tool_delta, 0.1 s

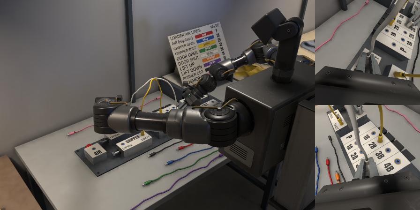R 108 928 1423, -68 70 -22, -32 0 95, 12. L -138 929 1340, 36 70 62, 86 1 -51, 12. Base. Camera 1002, 0 53 85, 100 0 0

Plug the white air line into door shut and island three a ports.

R500499500501498500488 L501501499500499500488 B500500500
